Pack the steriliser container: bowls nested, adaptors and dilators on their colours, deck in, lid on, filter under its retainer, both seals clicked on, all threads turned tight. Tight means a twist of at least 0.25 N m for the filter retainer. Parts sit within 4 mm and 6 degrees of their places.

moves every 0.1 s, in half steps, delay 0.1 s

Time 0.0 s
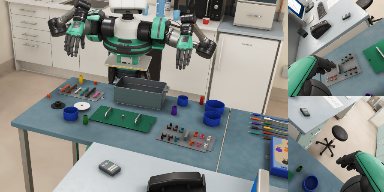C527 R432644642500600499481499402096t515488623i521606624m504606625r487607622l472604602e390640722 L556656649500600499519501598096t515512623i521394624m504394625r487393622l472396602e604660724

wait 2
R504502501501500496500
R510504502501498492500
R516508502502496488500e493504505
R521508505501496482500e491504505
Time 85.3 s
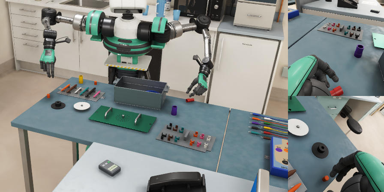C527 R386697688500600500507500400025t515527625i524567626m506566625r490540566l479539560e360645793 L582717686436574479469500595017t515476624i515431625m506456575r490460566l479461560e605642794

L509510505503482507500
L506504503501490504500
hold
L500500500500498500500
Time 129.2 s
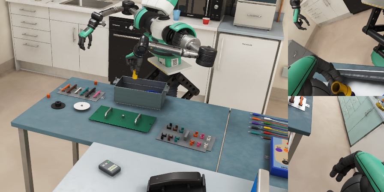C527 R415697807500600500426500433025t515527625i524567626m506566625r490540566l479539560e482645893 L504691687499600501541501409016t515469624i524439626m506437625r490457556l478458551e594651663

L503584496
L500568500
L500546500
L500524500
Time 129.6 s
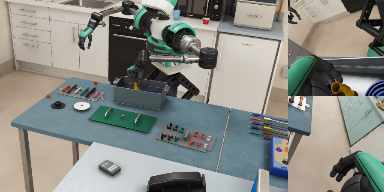C527 R415697807500600500426500433025t515527625i524567626m506566625r490540566l479539560e482645893 L505708686499600501540501409016t515469624i524439626m506437625r490457556l478458551e594653663

hold
hold
hold
L500500500500500498500
L500504500503500496500
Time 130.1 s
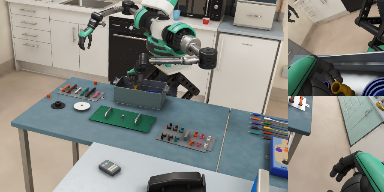C527 R415697807500600500426500433025t515527625i524567626m506566625r490540566l479539560e482645893 L505710686500600501540501409016t515469624i524439626m506437625r490457556l478458551e594653662

L498508500
L498510500
L500510500
L502510500
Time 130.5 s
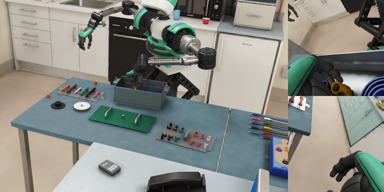C527 R415697807500600500426500433025t515527625i524567626m506566625r490540566l479539560e482645893 L505712686501600502541501409016t515469624i524439626m506437625r490457556l478458551e593653662

L502510500
L500512500t501486496
L500512500
L500510500
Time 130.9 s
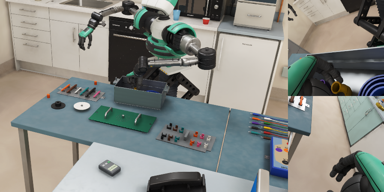C527 R415697807500600500426500433025t515527625i524567626m506566625r490540566l479539560e482645893 L505714686501600502540501409016t514469624i524439625m506437625r490457556l478458551e593653662

L500510500
L500510500
L500510500
L500510500
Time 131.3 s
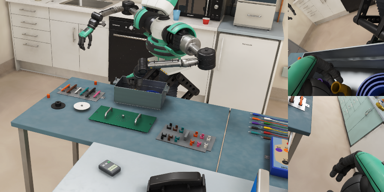C527 R415697807500600500426500433025t515527625i524567626m506566625r490540566l479539560e482645893 L505716686501600502540501409016t514469624i524439625m506437625r490457556l478458551e593653662

L500508500
hold
hold
Lt502490497i498506498m500505498
Lt501497499i499502499m500502499
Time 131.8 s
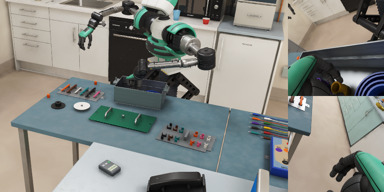C527 R415697807500600500426500433025t515527625i524567626m506566625r490540566l479539560e482645893 L505717686501600502540501409016t514469624i524439625m506437625r490457556l478458551e592653662

Lt500501500i500499500m500499500
L500496500t500501500m500498500
L500476500t500501500i500498500m500498500
L500454500502502500500t500502500i500498500m500497500
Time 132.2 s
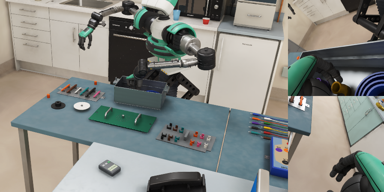C527 R415697807500600500426500433025t515527625i524567626m506566625r490540566l479539560e482645893 L505717686501600502541501409020t514471624i524437626m506436625r490457556l478458551e593653662

L502428502t500505500i500493500m500495500r500501502l500501501
L500408502r500503503
L491396503500496500500t501503500r500501506l500501504
L477400503500492500500r500501504
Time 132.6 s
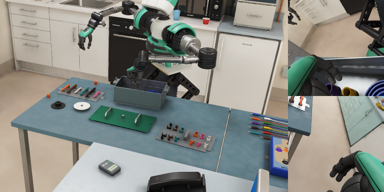C527 R415697807500600500426500433025t515527625i524567626m506566625r490540566l479539560e482645893 L505700686500600502540502408030t514476624i524431626m506431625r490460558l478459552e593652662

L444436506498482502500m501500500l501501506e462480486
L414476509497472504500r500500502e442478483
L395504510497466506500r500500502l501501504e436480484
L391522509495466507500r500500502e429486487
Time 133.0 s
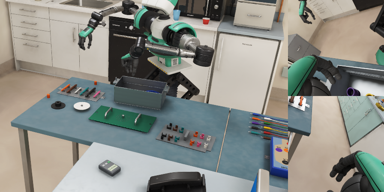C527 R415697807500600500426500433025t515527625i524567626m506566625r490540566l479539560e482644893 L491689688499600501554502416031t515476624i524430626m507430625r490460562l479461558e582647659

L391528509495466507500r500500502e429484491
L393530510495464507500r500500502
L393528510495464507500r500500502
L393530510495464507500
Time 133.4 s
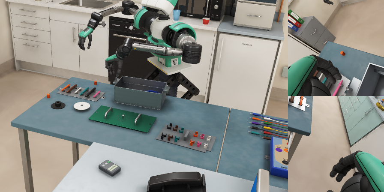C527 R415697807500600500426500433025t515527625i524567626m506566625r490540566l479539560e482645893 L468694689495600497573501432031t515476624i524430626m507430625r490460565l479461560e566644658

L393530510496464510500e418486510
L391530509496464510500
L393530510495464509500
L399536511495466507500
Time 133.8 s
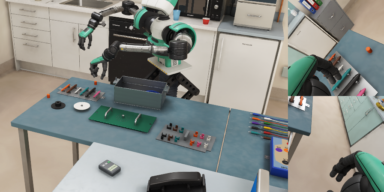C527 R415697807500600500426500433025t515527625i524567626m506566625r490540566l479539560e482645893 L445700691492599493588504453031t515476624i524430626m507430625r490460566l479461560e547642661

L422554508495474505500
L451570505497484506500e448512520
L478566501
L494550499
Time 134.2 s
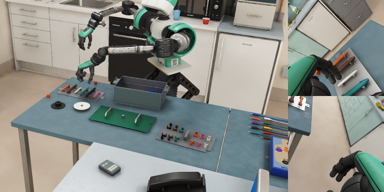C527 R415697807500600500426500433025t515527625i524567626m506566625r490540566l479539560e482645893 L431712693491599490594506467031t515476624i524430626m507430625r490460566l479461560e536644666

L500530498
hold
hold
hold
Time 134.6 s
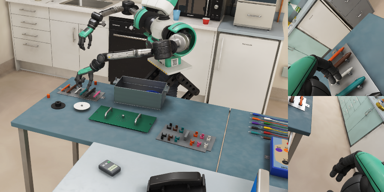C527 R415697807500600500426500433025t515527625i524567626m506566625r490540566l479539560e482645893 L430717693490599490594506467031t515476624i524430626m507430625r490460566l479461560e535645666

L502514498498498500500t500495500i499506500m500504500
L502528498
L502532500t500495500i500506500m500504500
L500526500t500496500i500506500m500504500
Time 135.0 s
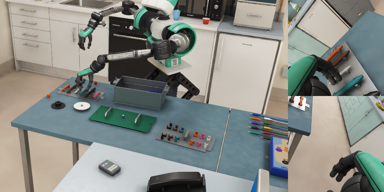C527 R415697807500600500426500433025t515527625i524567626m506566625r490540566l479539560e482645893 L431721693490599489594506468022t515472624i523435626m507434625r490460566l479461560e534647666

L500514498t500496500i500506500m500504500
Lt500496500i500506499m500504500
Lt500496500i500506499m500504500
L500500500t500496500i500501500m500504500
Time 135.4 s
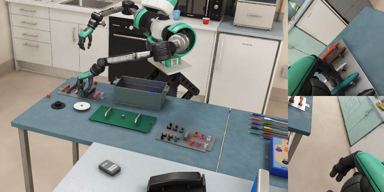C527 R415697807500600500426500433025t515527625i524567626m506566625r490540566l479539560e482645893 L431723693490599489594506468012t515467624i524441626m507439625r490460566l479461560e534648666

Lt500495500m500505500
L500500500498500498500t500501500m500505500
Lt500497499i499503499m500501500
L500496498t501492497i499505498m499502498r500500499l500500499
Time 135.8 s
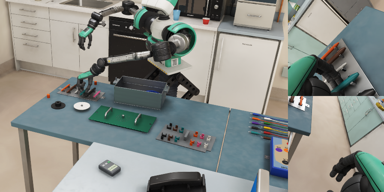C527 R415697807500600500426500433025t515527625i524567626m506566625r490540566l479539560e482645893 L431723693491599488594505468010t515467625i524441626m507442626r490460566l479461560e533648666

L502478498t501487496i499507498m499504497r500500497l500500497
L502454500m499505497l501500497
L502428500r500500497e510470498
L502410500r500500497l501499497e514460498
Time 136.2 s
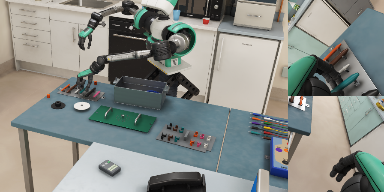C527 R415697807500600500426500433025t515527625i524567626m506566625r490540566l479539560e482645893 L431717692491599488595505468007t515465624i524443626m506442625r490460563l479461557e535644666

L502398502e512460500
L504396501r500500497l500500498e514462500
L514400490r500500497l500500498
L530410478
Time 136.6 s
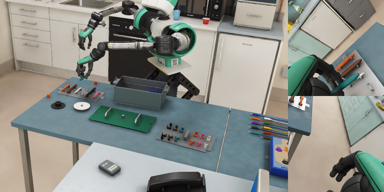C527 R415697807500600500426500433025t515527625i524567626m506566625r490540566l479539560e482645893 L431696692491599488595505468007t515465624i524443626m506442625r490460560l479461554e539636665

L555448460500500498500
L574486443501502496500r500499498l500499499
L581510434e583516476
L581520434e586518481
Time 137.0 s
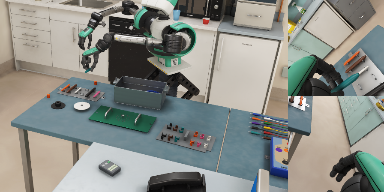C527 R415697807500600500426500433025t515527625i524567626m506566625r490540566l479539560e482645893 L443687682492599488594504467007t515465624i524443626m506442625r491460557l479460552e554637660

L581522436499500496500r499499499l500499499
L583526436499502496500
L582522438499502496500
L583524436r500498499
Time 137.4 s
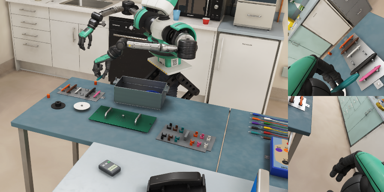C527 R415697807500600500426500433025t515527625i524567626m506566625r490540566l479539560e482645893 L461692668493599487594502467007t515465624i524443626m506442625r490459556l478459551e572643658

L581522436
L581522436501502496500
L580522438499502496500
L580522438
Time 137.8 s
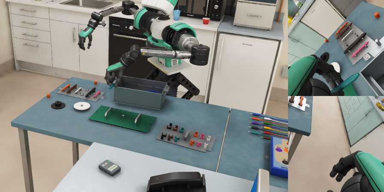C527 R415697807500600500426500433025t515527625i524567626m506566625r490540566l479539560e482645893 L479696655495599487594500466007t515465624i524443626m506442625r490457556l478458551e588650660

L582522438499502496500
L583522436
L581522436
L581522436500500498500
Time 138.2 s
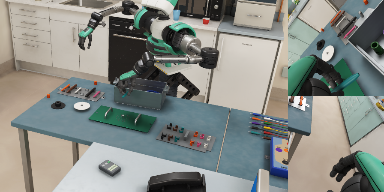C527 R415697807500600500426500433025t515527625i524567626m506566625r490540566l479539560e482645893 L496701641496599485594498465007t515465624i524443626m506442625r490457556l478458551e600654665

L580522438499502496500e533516519
L580522438e528516518
L580522438e524516516
L580520438500500498500e520510513
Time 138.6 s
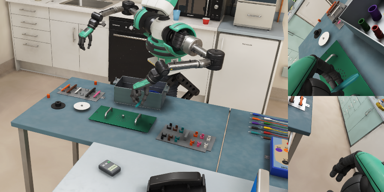C527 R415697807500600500426500433025t515527625i524567626m506566625r490540566l479539560e482645893 L514706627498599485593497465007t515465624i524443626m506442625r490457556l478458551e606657669

L580524438499502496500e511508508
L581522436
L579520435
L580522438498500498500
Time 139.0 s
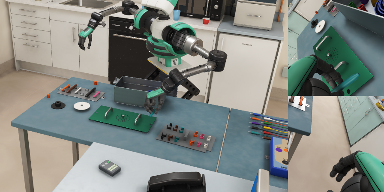C527 R415697807500600500426500433025t515527625i524567626m506566625r490540566l479539560e482645893 L531711613499599484593495464007t515465624i524443626m506442625r490457556l478458551e609658670

L580522438
L579520437499502496500
L572520442
L565518449
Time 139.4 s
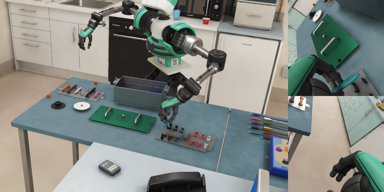C527 R415697807500600500426500433025t515527625i524567626m506566625r490540566l479539560e482645893 L549716600501599484593493463007t515465624i524443626m506442625r490457556l478458551e605657668

L551512459
L535506471
L518504487498500498500
hold
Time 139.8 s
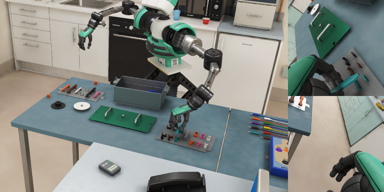C527 R415697807500600500426500433025t515527625i524567626m506566625r490540566l479539560e482645893 L559718592502599484593492463007t515465624i524443626m506442625r490457556l478458551e601655666

hold
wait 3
L498500500
hold
hold
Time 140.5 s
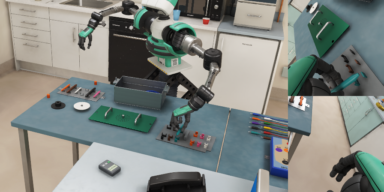C527 R415697807500600500426500433025t515527625i524567626m506566625r490540566l479539560e482645893 L559718592503599483592491463007t515465624i524443626m506442625r490457556l478458551e601655666

L500500500
hold
L500502500
L498510500502498500500
L498518498504496501500
L498520498
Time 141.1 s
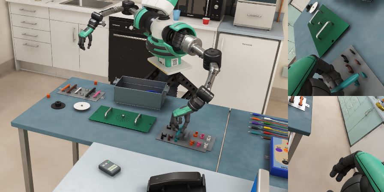C527 R415697807500600500426500433025t515527625i524567626m506566625r490540566l479539560e482645893 L558720592503599484593492464007t515465624i524443626m506442625r490457556l478458551e600655665

L500518498500498500500
L500512500
Lt500489497i499507498m500504499
hold
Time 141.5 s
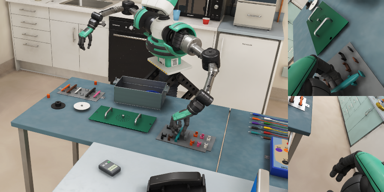C527 R415697807500600500426500433025t515527625i524567626m506566625r490540566l479539560e482645893 L558723592503599485593492465007t515465624i524443626m506442625r490457556l478458551e599655665

hold
Lt500491497i499505498m500503498
Lt500497499i499501499m500501499
L500498500t500501500i500499500m500499500
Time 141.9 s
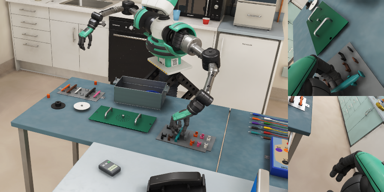C527 R415697807500600500426500433025t515527625i524567626m506566625r490540566l479539560e482645893 L558723592503599485593492465008t514466624i524443626m506442625r490457556l478458551e599655665

Lt500501500i500498500m500499500
Lt500502500i500498500m500498500
Lt500502500i500498500m500497500
Lt500503500i500496500m500496500
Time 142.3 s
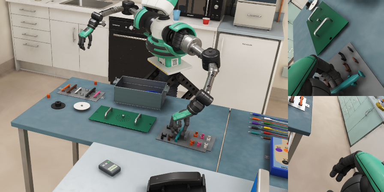C527 R415697807500600500426500433025t515527625i524567626m506566625r490540566l479539560e482645893 L558723592503599485593492465012t514468625i524441626m506440625r490457556l478458551e599655665

Li500496500r500501502l501502502
Lt501501500m500499500r500502506l500502505
Lr500501505l501502505
Lr500501503l500500502
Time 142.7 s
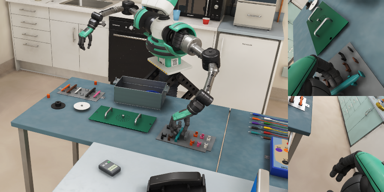C527 R415697807500600500426500433025t515527625i524567626m506566625r490540566l479539560e482645893 L558723592503599485593492465018t515470625i524437626m506437625r490459560l478461555e599655665

Lr500502504l500500502
L500494500l500500502
L502478500l501501503
L497458504r500500502l501500502
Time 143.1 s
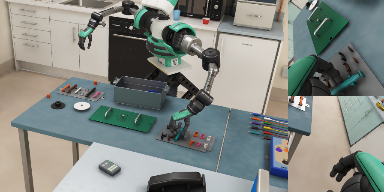C527 R415697807500600500426500433025t515527625i524567626m506566625r490540566l479539560e482645893 L558722592503599485593492465018t515470625i524437626m506437625r490461564l478461558e600655665

L479446517502500500500
L461444532r500499501
L438464545504500503500e520512513
L421488555e517514511
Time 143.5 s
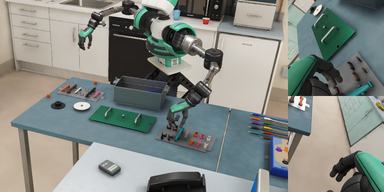C527 R415697807500600500426500433025t515527625i524567626m506566625r490540566l479539560e482645893 L552711596502599485593493465018t515470625i524437626m506437625r490460566l479461559e604656668

L412500559504500503500
L414502562504500503500
L414500562505498505500
L414500562
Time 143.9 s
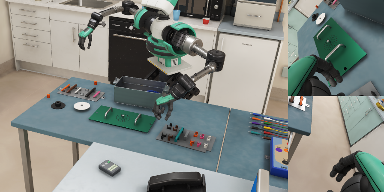C527 R415697807500600500426500433025t515527625i524567626m506566625r490540566l479539560e482645893 L534711609500599488594495465018t515470625i524437626m506437625r490460566l479461559e606657668

L414500562503500505500
L412500559503500505500
L412500559504500503500
L414502560504500503500
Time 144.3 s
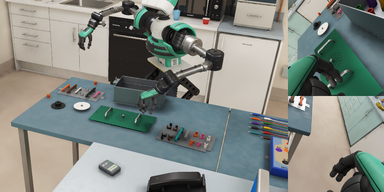C527 R415697807500600500426500433025t515527625i524567626m506566625r490540566l479539560e482645893 L515711622498600490594499465018t515470625i524437626m506437625r490460566l479461559e601655666

L414500562503500505500
L414500562503498505500
L412500561503498505500
L412502559503500505500
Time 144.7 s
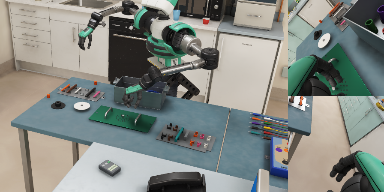C527 R415697807500600500426500433025t515527625i524567626m506566625r490540566l479539560e482645893 L496712636495600493594502466018t515470625i524437626m506437625r490460566l479461559e593652662

L414500562503500505500e444482481
L414500562503500505500e442480485
L412498559e433476486
L414502562504500503500
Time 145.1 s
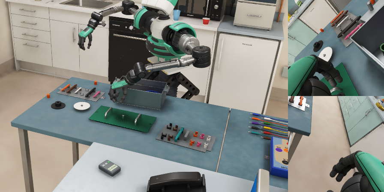C527 R415697807500600500426500433025t515527625i524567626m506566625r490540566l479539560e482645893 L477712649493600496594505466018t515470625i524437626m506437625r490460566l479461559e580648659

L412498561503498505500
L414500562503498505500
L414500560503500505500
L414500562503500505500
